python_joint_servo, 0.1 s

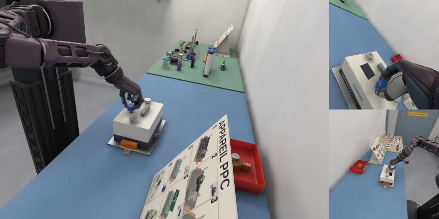R joints 93 51 -106 126 49 -54 60, 460 -83 986, 4 1 -100, 86 51 4, 19, tips 13 21 104, 20 50 105, 4 55 105, -9 36 47, -18 35 43. Torso joints 702. Base. Camera 806 -632 1358, -31 80 -50, 90 42 11
arm.servo_j([1.626, 0.888, -1.845, 2.207, 0.861, -0.942, 1.046])
arm.gripper.move(0.019)
arm.move_thumb(0.013, 0.021, 0.104)
arm.move_index(0.020, 0.050, 0.105)
arm.move_middle(0.004, 0.055, 0.105)
arm.move_ring(-0.009, 0.036, 0.047)
arm.move_little(-0.018, 0.035, 0.043)
torso.move(0.702)
base.move(0.000, 0.000, 0.000)

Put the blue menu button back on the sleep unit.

arm.servo_j([1.615, 0.885, -1.844, 2.209, 0.838, -0.942, 1.057])
arm.gripper.move(0.004)
arm.move_thumb(0.014, 0.041, 0.098)
arm.move_index(0.018, 0.043, 0.102)
arm.move_middle(0.004, 0.044, 0.100)
arm.move_little(-0.018, 0.035, 0.042)
